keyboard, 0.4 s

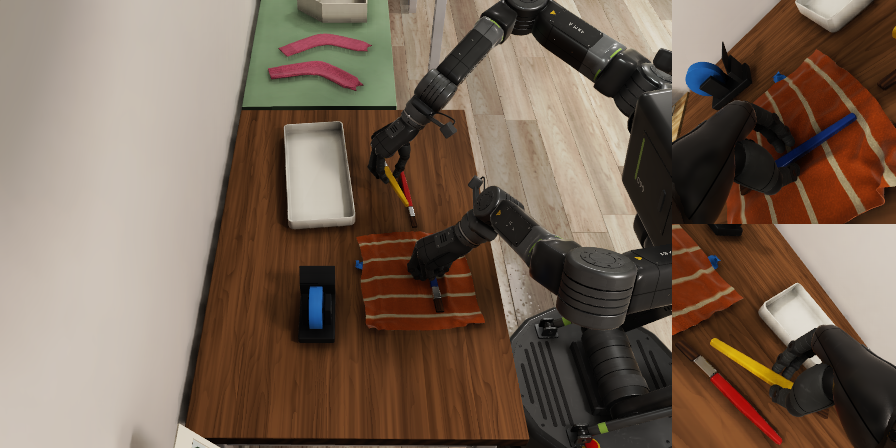R 110 1022 1090, 0 100 0, -93 0 -36, 12, tips 15 32 124, 24 59 125, 6 59 125, -10 42 56, -22 42 51. L 184 1062 837, 0 100 0, 100 0 5, 21, tips 16 -28 124, 24 -64 125, 7 -64 125, -10 -41 58, -22 -41 52. Base. Camera 1078, -1 74 68, 100 1 0

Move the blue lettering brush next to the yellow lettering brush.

R> x12 ring 1 2 -2 L> r3 x1 ring -1 -1 4 little 0 0 5
